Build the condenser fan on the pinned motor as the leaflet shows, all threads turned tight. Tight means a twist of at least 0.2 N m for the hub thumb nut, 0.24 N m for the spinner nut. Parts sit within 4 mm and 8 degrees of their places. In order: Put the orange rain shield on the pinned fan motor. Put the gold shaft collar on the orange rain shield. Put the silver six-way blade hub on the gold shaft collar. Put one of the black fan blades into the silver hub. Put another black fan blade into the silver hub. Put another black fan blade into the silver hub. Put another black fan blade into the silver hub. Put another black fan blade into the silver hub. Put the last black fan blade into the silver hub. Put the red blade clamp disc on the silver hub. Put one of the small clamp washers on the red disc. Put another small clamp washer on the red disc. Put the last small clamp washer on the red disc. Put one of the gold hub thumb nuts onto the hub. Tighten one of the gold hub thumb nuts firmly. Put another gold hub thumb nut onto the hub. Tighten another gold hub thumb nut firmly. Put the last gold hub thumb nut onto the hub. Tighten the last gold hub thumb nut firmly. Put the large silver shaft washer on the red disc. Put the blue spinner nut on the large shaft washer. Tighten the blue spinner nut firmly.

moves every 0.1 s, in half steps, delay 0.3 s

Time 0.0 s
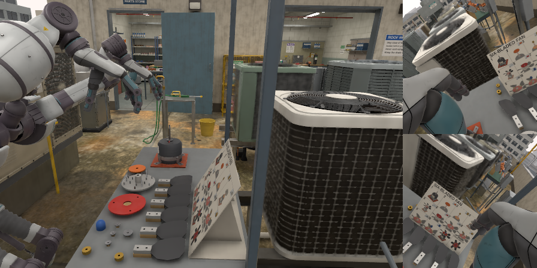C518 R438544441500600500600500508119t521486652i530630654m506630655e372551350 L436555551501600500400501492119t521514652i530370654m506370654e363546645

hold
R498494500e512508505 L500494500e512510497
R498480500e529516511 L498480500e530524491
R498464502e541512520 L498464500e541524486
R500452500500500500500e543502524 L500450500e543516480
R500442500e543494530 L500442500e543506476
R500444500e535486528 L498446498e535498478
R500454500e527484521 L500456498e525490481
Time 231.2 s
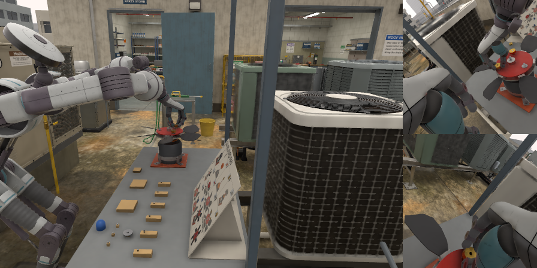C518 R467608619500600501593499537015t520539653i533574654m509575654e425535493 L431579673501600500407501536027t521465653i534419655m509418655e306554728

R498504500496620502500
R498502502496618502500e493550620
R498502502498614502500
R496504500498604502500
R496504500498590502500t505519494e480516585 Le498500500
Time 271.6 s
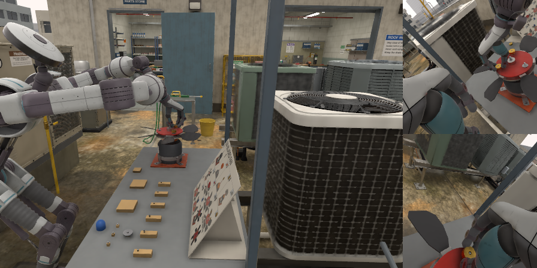C518 R466609619500600500587500550017t522540653i534577655m509578655e427543491 L431579673501600500407501536027t521465653i534419655m509418655e306554728

R498502502498618500500t509523492i498489496m499485494e493498624
R496500502498608500500
R494500500496588500500t511522492e487502595
R494500500496554502500t512522492m500484493
Re492488529
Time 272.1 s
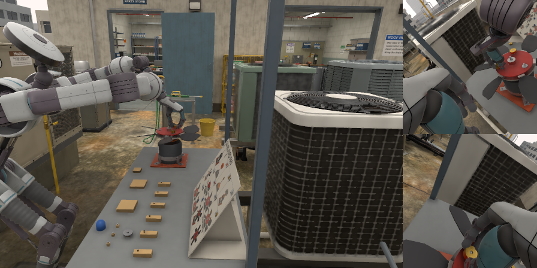C518 R467609619500600502594501467013t515543651i535574654m509579654e426540514 L431579673501600500407501536027t521465653i534419655m509418655e306553728

Rt514521493i496489496
hold
hold
Rt515522493m498482492
hold
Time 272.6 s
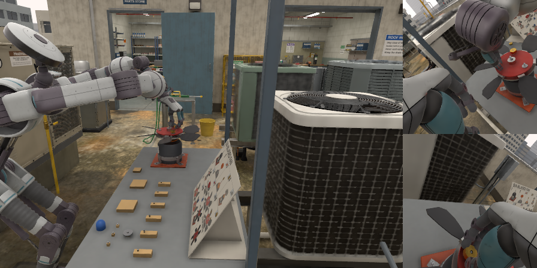C518 R467609620500600500574500433013t515544651i536574654m510580655e424540527 L431579673501600500407501536027t521465653i534419655m509418655e306554728

Le500488498
Rt516522492 Le496484498
hold
hold
Le496488498
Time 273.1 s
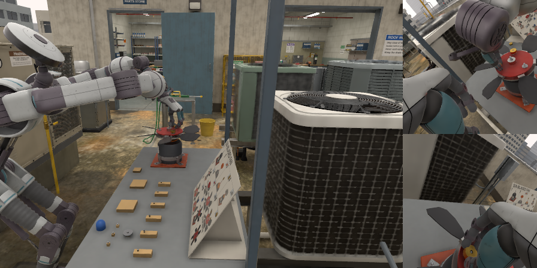C518 R467609620500600500574500433013t516544651i535575654m508580655e424540527 L431579673501600500407501536027t521465653i534419655m509418655e306553728

hold
hold
hold
Rt515522492i496486495
hold
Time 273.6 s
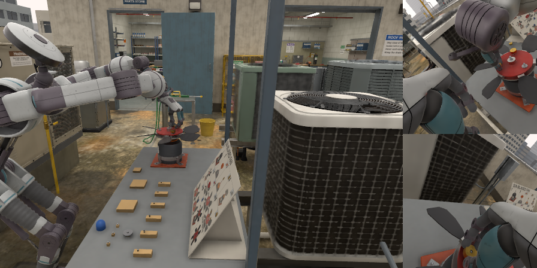C518 R467609620500600500574500433013t518544652i535575654m508580655e424540527 L431579673501600500407501536027t521465653i534419655m509418655e305550727

hold
Rt509514496i497492497m500489496
Rt501502500i499499500m500498500
Rt500499500i500501500m500501500
hold
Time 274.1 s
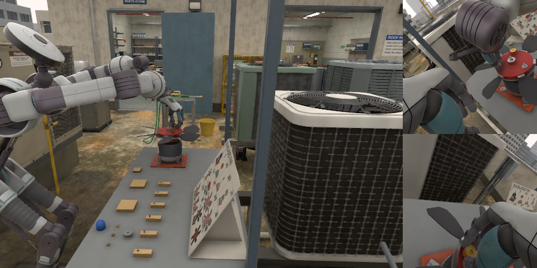C518 R467609619500600500574500433013t519543652i535575654m508579655e424540527 L431579673501600500407501536027t521465653i534419655m509418655e305550727

Rt501499500m500500499
Rt500499500i499501500
R496502496500502500500t500496500i499503500m500502499
Ri499504500
R496500498m499502500
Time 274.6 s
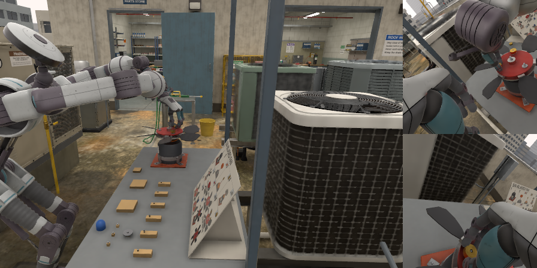C518 R467609620500600500574500432018t519542652i536578654m509583655e424540527 L431579673501600500407501536027t521465653i534419655m509418655e305550727

Ri499501499m499500500
Ri499499499m500499500
Rm500498500
hold
Ri500497500m500499500
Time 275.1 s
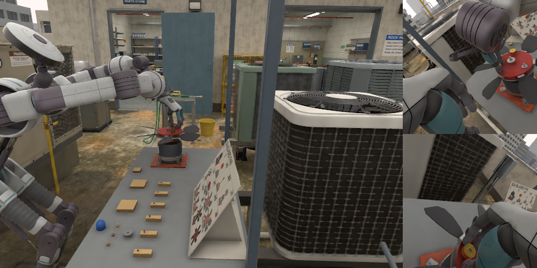C518 R466609619500600500573500432025t518538652i535583654m508585655e424540527 L431579673501600500407501536027t521465653i534419655m509418655e305550727

R500494500
R500478500
R498458494i500497499e493462489
R496432474500498500500e488430473
R494420445500492500500t501498500i500501500e490424441
R491426409500486500500t502497501i499502501m501499500e496440393
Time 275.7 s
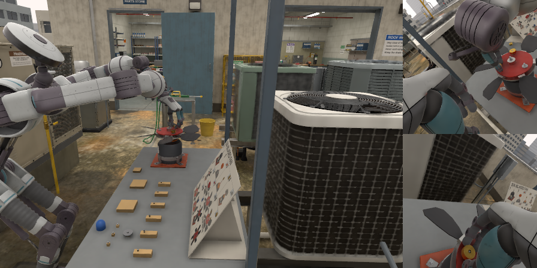C518 R466608619500600500573500432023t518538652i535581654m508583655e424539527 L431579673501600500407501536027t521465653i534419655m509418655e305550727

R489444381500480500500t502497501i499502501e496456359
R490462365500472502500t502497501i499501501e492470339
R490474363500464502500e482480328
R488482363500456502500e471490319
R486486365500452502500
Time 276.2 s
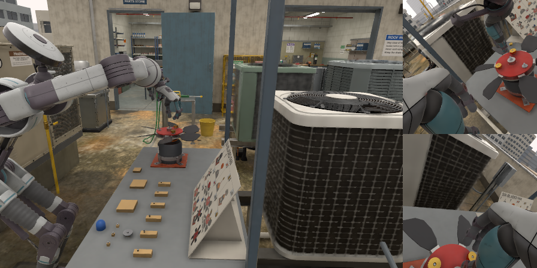C518 R464591603501600500579499439026t520535653i534581654m509582654e422524508 L430579673501600500407501536027t521465653i534419655m509418655e304550727

R486490369500452502500e455530322
R487494371500454502500e444540329
R490500367500454502500e428542330
R488502365500452500500e410542331
R486502361500450500500e396546338
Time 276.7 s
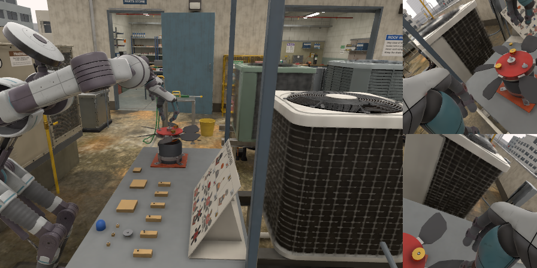C518 R461586569500600500596500472027t521534653i534582655m509582654e415524463 L430579673501600500407501536027t521465653i534419655m509418655e304550727

R486504361500450500500e388554353
R488506361500452502500e382558365
R488508361500452502500e376558381
R488510361500450502500e375558397
R488510361500450502500e380552415
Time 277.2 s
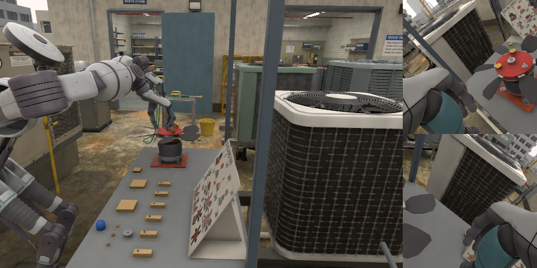C518 R458586535501600500599499515027t521534653i534582655m509582654e392535421 L430579673501600500407501536027t521465653i534419655m509418655e304550727

R488512361500450502500e389548432
R488512361500450502500e400540447
R488514361500450502500
R490516363500450502500
R490518363500450502500
